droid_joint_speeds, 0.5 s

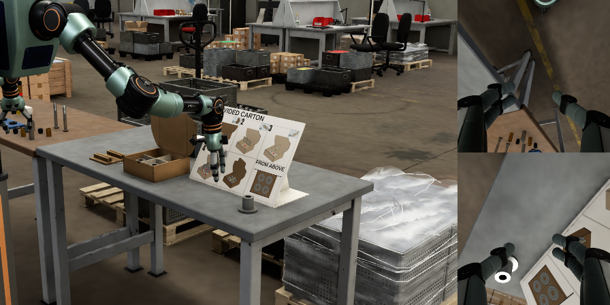R joints -5 51 82 49 -74 -28, 412 -560 918, 10 -7 -99, 92 39 7, 56, tips 0 -37 145, 12 35 147, -12 36 147. L joints -20 26 126 14 -93 -28, 358 340 961, 21 14 -97, -74 67 -7, 55, tips 0 37 145, 12 -35 147, -12 -35 146. Torso joints 875. Base. Camera -1254 -1552 1548, 83 48 -28, 50 -87 1

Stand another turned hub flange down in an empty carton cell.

[0.16, 0.17, -0.73, 0.33, 0.23, -0.56, 0.55, 0.000, 0.000, 0.000, 0.000, 0.000, 0.000, 0.000, 0.000, 0.000, 0.00, 0.00, 0.00, 0.00, 0.00, 0.00, 0.56, 0.000, 0.000, 0.000, 0.000, 0.000, 0.000, 0.000, 0.000, 0.000, 0.000, 0.000, 0.000, 0.000]
